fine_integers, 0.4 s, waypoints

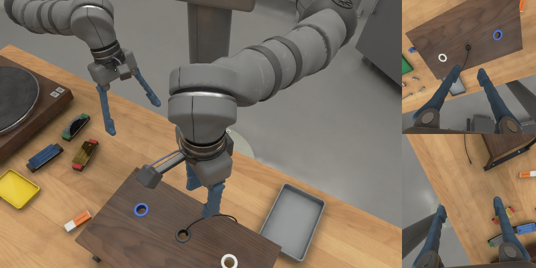R 491 -57 141, 15 27 -95, 87 -50 0, 124. L 694 188 224, 1 0 -100, -71 -71 -1, 46. Camera 958 269 758, -59 -18 -79, -30 96 0
49113,-5688,14108,-25597,-14840,-4055,12383,69439,18792,22353,-28959,12008,-136,4569

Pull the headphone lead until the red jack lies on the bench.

49113,-5678,14105,-25604,-14846,-4055,12400,66738,19483,23636,-29022,12025,-29,10073
